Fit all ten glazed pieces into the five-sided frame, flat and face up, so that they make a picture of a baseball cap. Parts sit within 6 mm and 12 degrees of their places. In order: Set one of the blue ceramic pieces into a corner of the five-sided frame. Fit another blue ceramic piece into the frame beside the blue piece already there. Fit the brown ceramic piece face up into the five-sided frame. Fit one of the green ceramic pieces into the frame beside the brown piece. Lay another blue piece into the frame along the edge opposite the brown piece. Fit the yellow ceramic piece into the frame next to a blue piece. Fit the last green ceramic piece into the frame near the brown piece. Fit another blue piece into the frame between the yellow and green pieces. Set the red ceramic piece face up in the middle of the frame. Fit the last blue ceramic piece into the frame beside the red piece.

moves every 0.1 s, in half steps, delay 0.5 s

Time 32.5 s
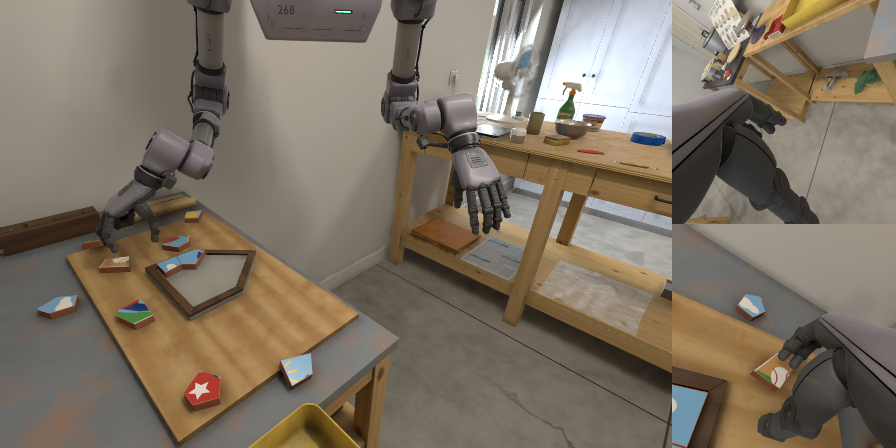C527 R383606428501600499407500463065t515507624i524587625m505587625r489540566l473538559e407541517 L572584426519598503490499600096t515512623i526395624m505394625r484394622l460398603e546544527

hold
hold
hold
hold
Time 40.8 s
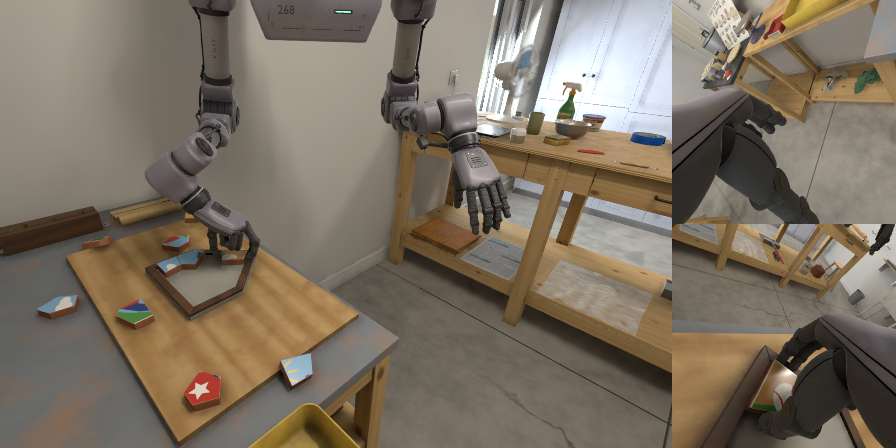C527 R442613430500600500600500505059t514508624i524583625m505583625r488542557l472539551e420549503 L572584426519598503490499600096t515512623i526395624m505394625r484394622l460398603e545544527

R418468513495506493500t500501500
R386480521493506489500
R374494522493508487500r500500501l500500501
R368500525492508488500
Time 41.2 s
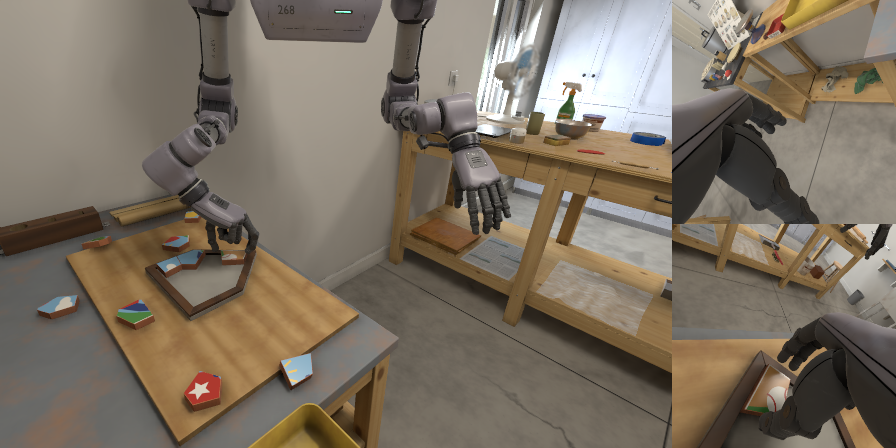C527 R441608430500600500600500505060t515509624i524584625m505584625r489541561l473538555e419549504 L572584426519598503490499600096t515512623i526395624m505394625r484394622l460398603e546544527

R363500524492508488500
R363500524492510488500
R364500519490510490500
R364502522490510490500
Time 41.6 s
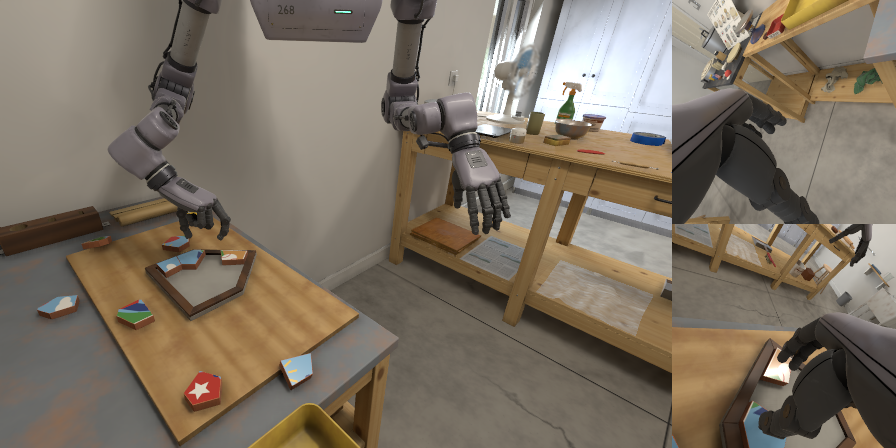C527 R422602433505600496600495501059t515509624i524584625m505584625r489540565l473537559e389537508 L572584426519598503490499600096t515512623i526395624m505394625r484394622l460398603e546544527

R364502522490510490500
R363504521490510490500
R363510521490508490500
R378520520490508490500
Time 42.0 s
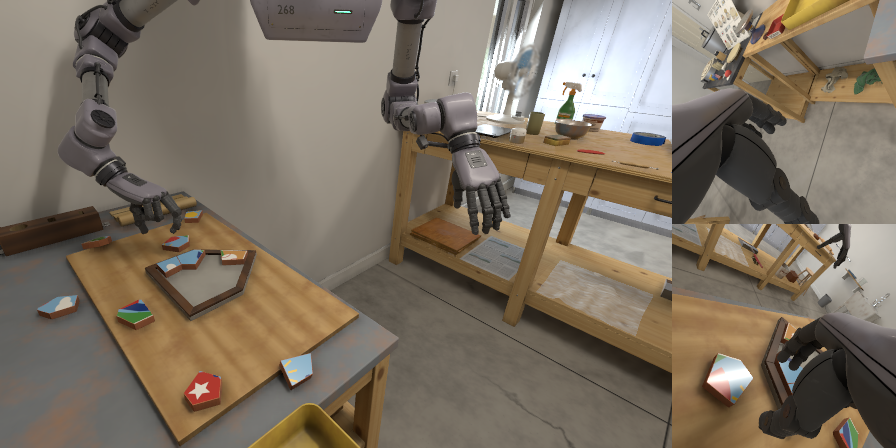C527 R394602438513599489599487495059t515510624i524584625m505584625r489540566l473537559e355504499 L571584426519598503490499600096t515512623i526395624m505394625r484394622l460398603e546544527

R404528518493506492500
R443528513497504495500
R478522505
hold
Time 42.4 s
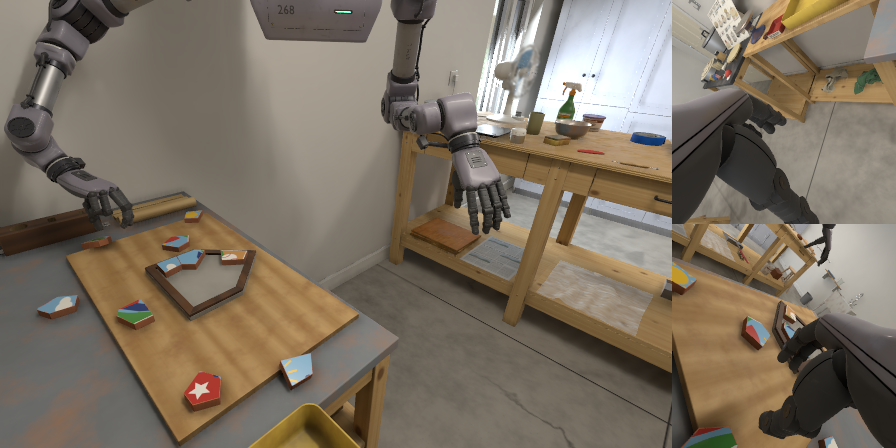C527 R364603443519596481597479489059t515510624i524584625m505584625r489540566l473537559e350494492 L572584426519598503490499600096t515512623i526395624m505394625r484394622l460398603e546544527

R500504500
R499502502
hold
hold
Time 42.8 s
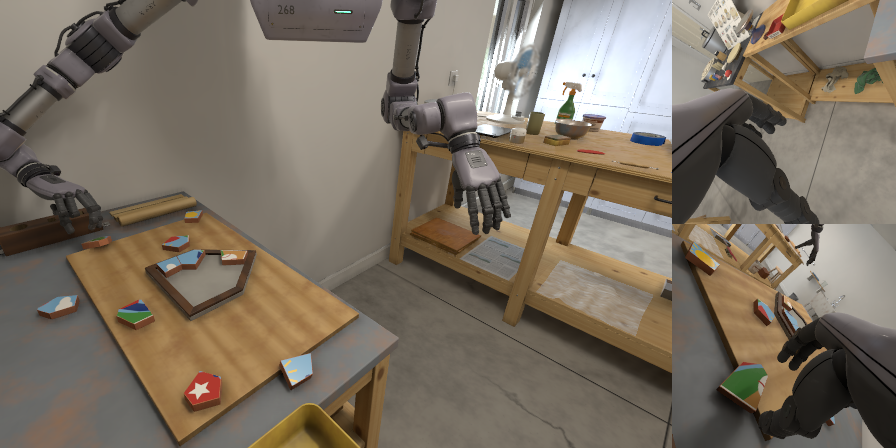C527 R346608446523594475595473486059t515510624i524584625m505584625r489540566l473537559e358511486 L572584426519598503490499600096t515512623i526395624m505394625r484394622l460398603e545544527

hold
hold
R510506503t500497500i500503500m500503500
R521512509503500500500m500504500
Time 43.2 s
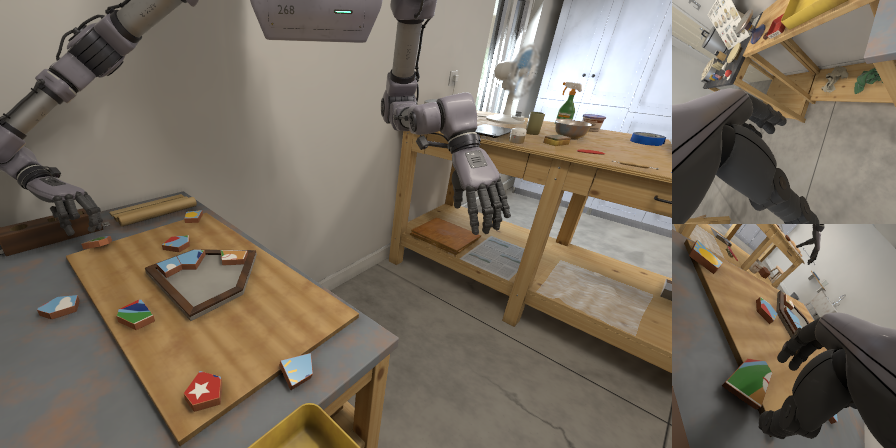C527 R346608446523594476595473486059t515510624i524584625m505584625r489540566l473537559e358512486 L572584426519598503490499600096t515512623i526395624m505394625r484394622l460398603e545544527

R526520513t500497500i500503500
R522524510503500500500
R513526506
R504526501
R501520498
R500514500
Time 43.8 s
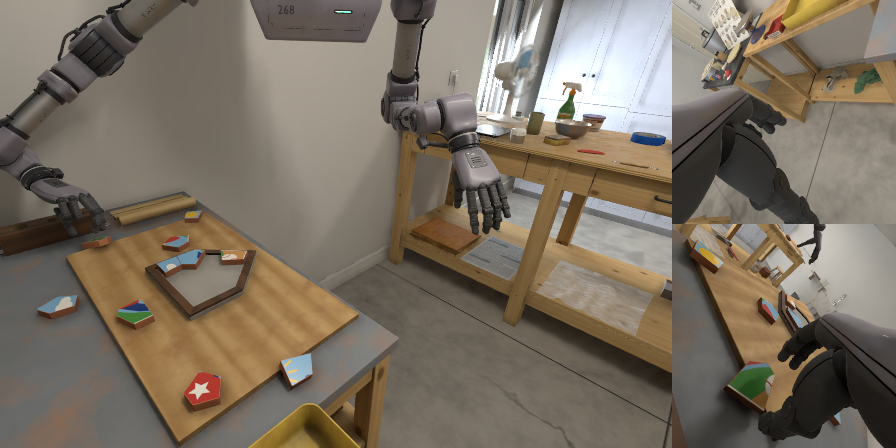C527 R348610447523594477595473486064t515507624i524586625m505587625r489540566l473537559e358512488 L572584426519598503490499600096t515512623i526395624m505394625r484394622l460398603e545544527

hold
R500502500
hold
hold
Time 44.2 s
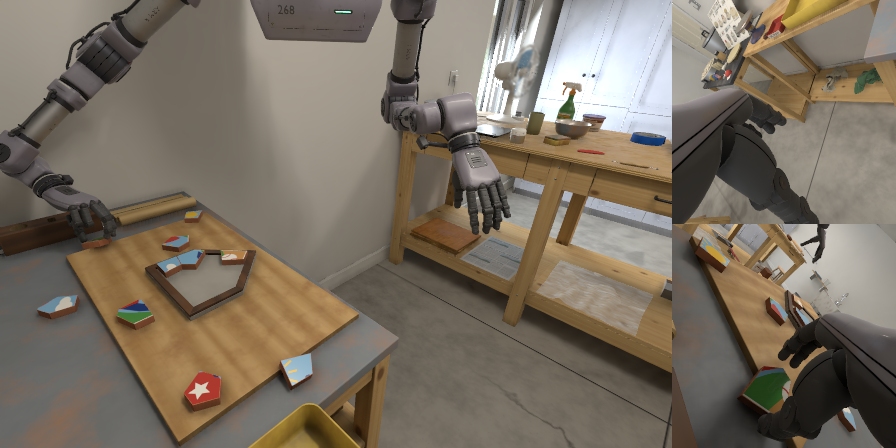C527 R351615448523595478595473486066t515507624i524587625m505587625r489540566l473537559e361516487 L572584426519598503490499600096t515512623i526395624m505394625r484394622l460398603e545544527

R497484500
R497462500
R496434499500500503500
R499414492502502504500
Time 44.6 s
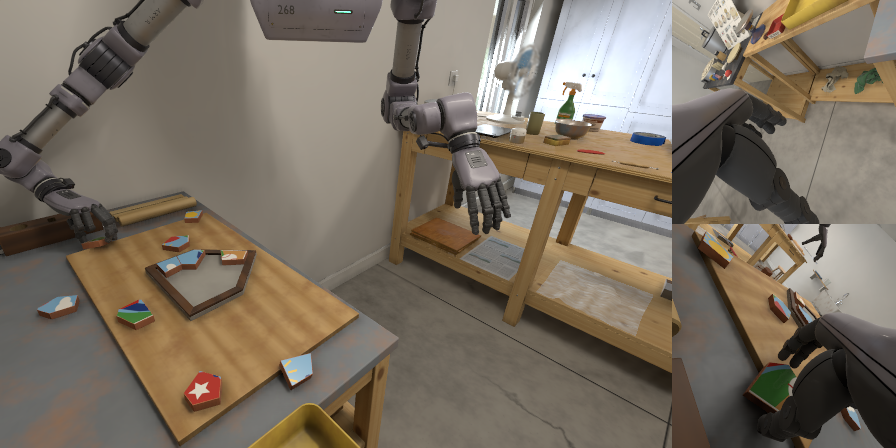C527 R351617448523595478595473486066t515507624i524587625m505587625r489540566l473537559e362518485 L572584426519598503490499600096t515512623i526395624m505394625r484394622l460398603e545544527

R497404475506500505500
R493406454511500509500
R493420435516500515500
R492434427519500518500
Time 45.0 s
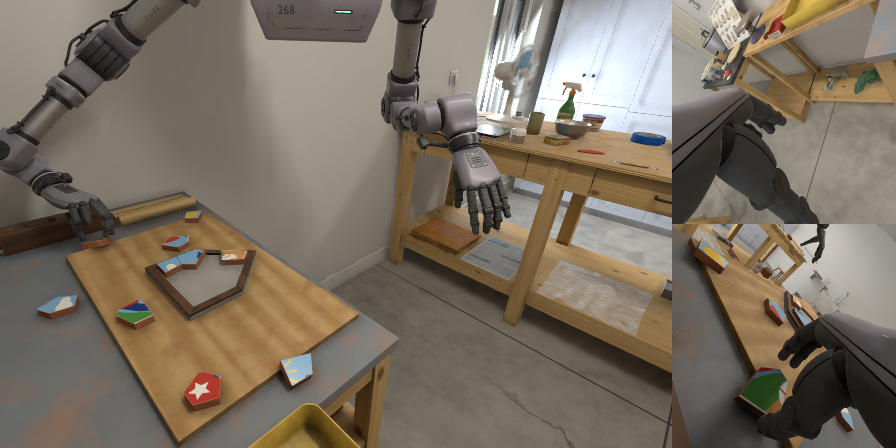C527 R350609448522595478596475485066t515507624i524587625m505587625r489540566l473537559e356509491 L572584426519598503490499600096t515512623i526395624m505394625r484394622l460398603e546544527

R492448427519500518500
R491456431517500517500
R494468447513500513500
R495480468508500509500
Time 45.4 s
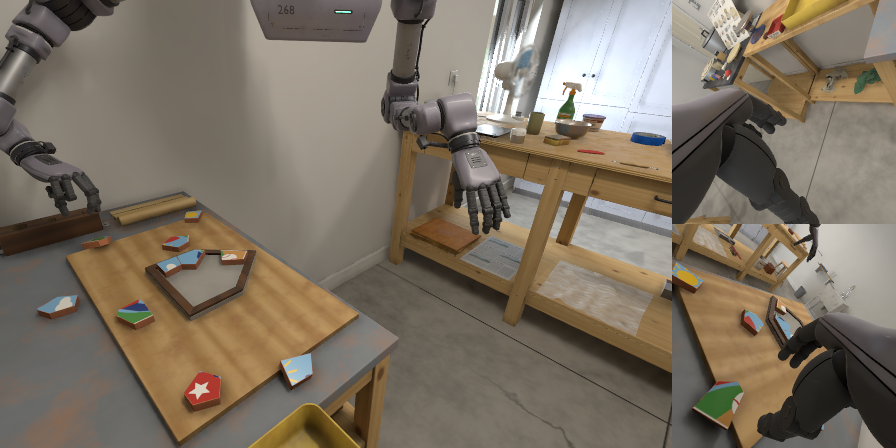C527 R349592442516597484597482483066t515507624i524587625m505588625r489540566l473537559e347487486 L572584426519598503490499600096t515512623i526395624m505394625r484394622l460398603e546544527

R497492485
hold
hold
hold
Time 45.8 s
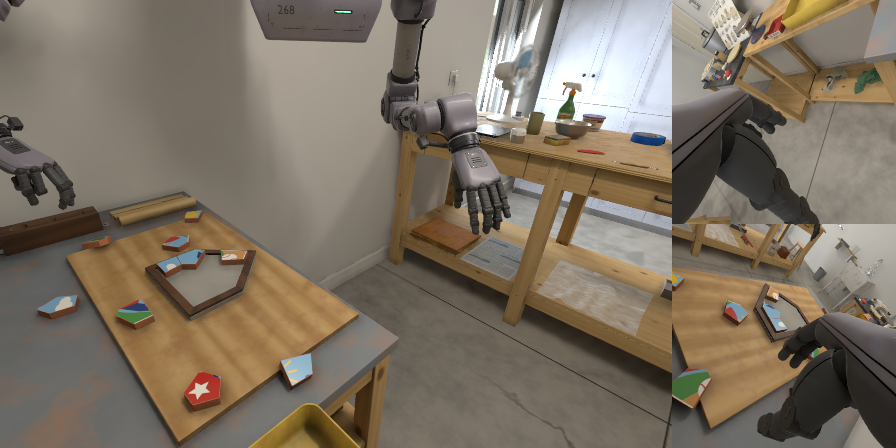C527 R347581427503600497598497482066t515507624i524587625m505588625r489540566l473537559e346469467 L572584426519598503490499600096t515512623i526395624m505394625r484394622l460398603e545544527

R499512514495500496500
R497526533490500490500
R495552560484500482500
R495578580476500476500
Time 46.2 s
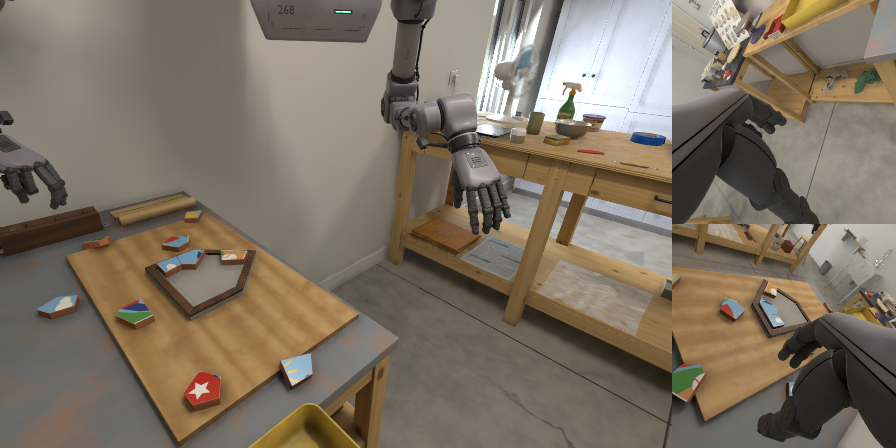C527 R346580424500600500598500482066t515507624i524587625m505588625r489540566l473537559e346467465 L572584426519598503490499600096t515512623i526395624m505394625r484394622l460398603e545544527

R496596584476500476500
R496600572479500478500
R501582544487500487500
R504554521495500493500
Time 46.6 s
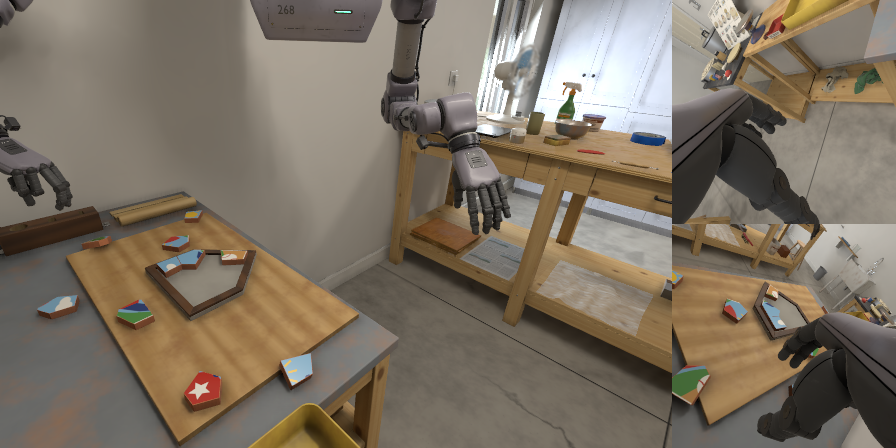C527 R346585431507599493598492482066t515507624i524587625m505588625r489540566l473537559e346477476 L571584426519598503490499600096t515512623i526395624m505394625r484394622l460398603e546544527

R496522505
R497508500
hold
hold
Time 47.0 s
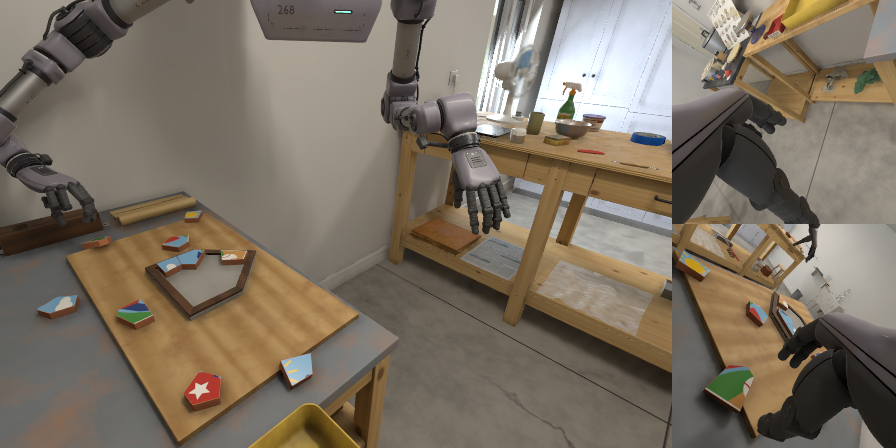C527 R346605445523595478595473485066t515507624i524587625m505588625r489540566l473537559e355507488 L572584426519598503490499600096t515512623i526395624m505394625r484394622l460398603e545544527

R509506505
R518514509
R523522513500500503500
R520524511
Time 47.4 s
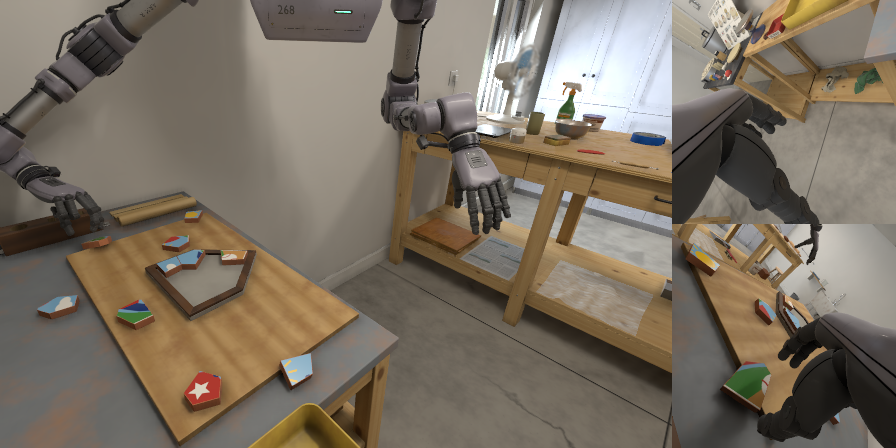C527 R346608446524595478595473485066t515507624i524587625m505588625r489540566l473537559e358511486 L572584426519598503490499600096t515512623i526395624m505394625r484394622l460398603e545544527

R509526508
R503526503
R501522498
R501514498
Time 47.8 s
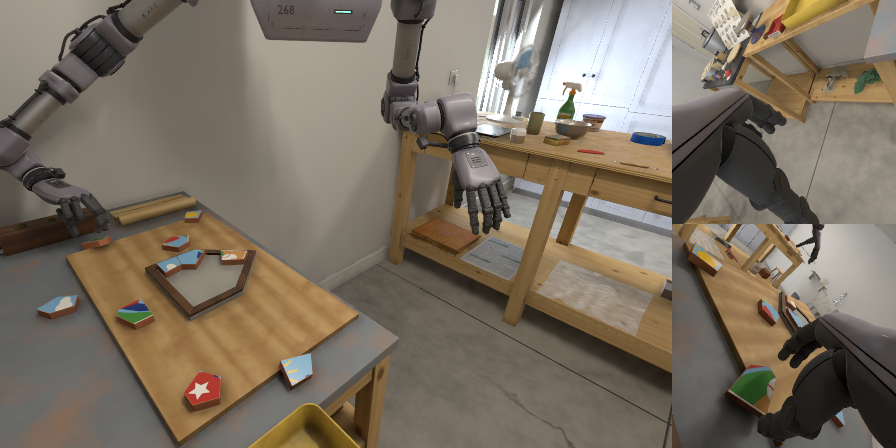C527 R349610447523595478595473485066t515507624i524587625m505588625r489540566l473537559e358512488 L572584426519598503490499600096t515512623i526395624m505394625r484394622l460398603e545544527

R500506500
hold
R500500500
hold
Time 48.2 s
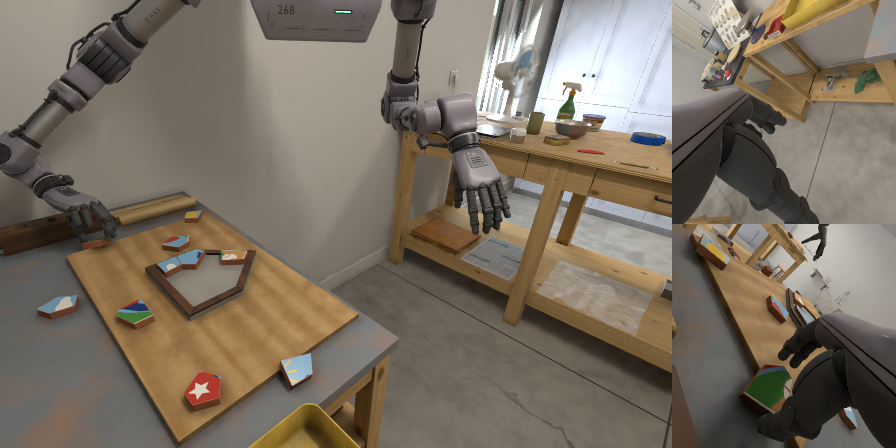C527 R351615448522595478595474485066t515507624i524587625m505588625r489540566l473537559e361516488 L572584426519598503490499600096t515512623i526395624m505394625r484394622l460398603e545544527

hold
hold
Rt500504500i500496500m500497500
Rt500507500i499493500m500493500
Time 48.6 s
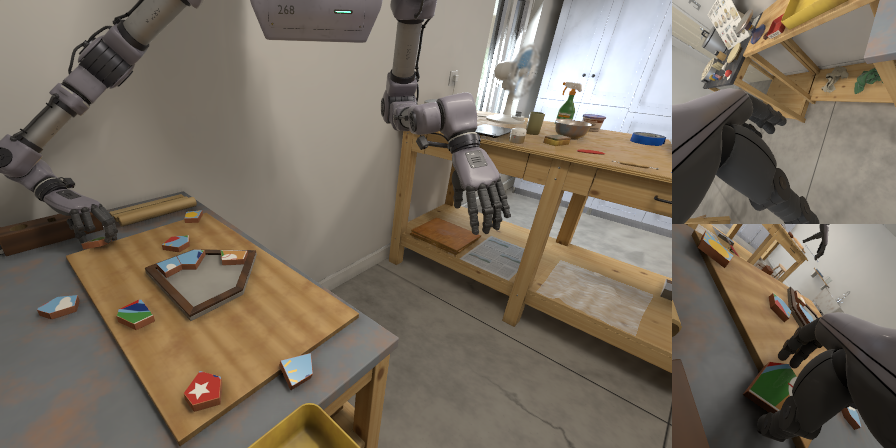C527 R351617448522595478595474485066t515507624i524587625m505588625r489540566l473537559e362518486 L572584426519598503490499600096t515512623i526395624m505394625r484394622l460398603e545544527

Rt500510500i499490500m500490500
Rt500511500i499489500m500489500
Rt500501500i500499500m500499500
Rt501504500i500499500m500500499r500500499l500500499
Rt501510499i500498500m500499499r500500497l500500498
Rt501511498i500495499m500496499l500500497
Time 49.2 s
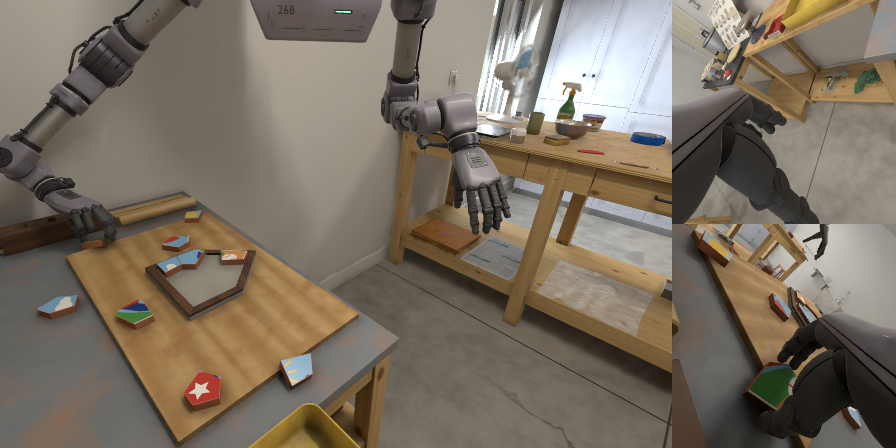C527 R351617448522595478595474485056t515511624i524582625m505583625r489540566l473537559e362518486 L572584426519598503490499600096t515512623i526395624m505394625r484394622l460398603e545544527

R500498500t501512498i499493499m500494499r500500497
R500494500i499492499m500493499r500500497l500500498
R497488500t500511499l500500498
R497480500r500500497l500500498
R501468498r500501497l500501498
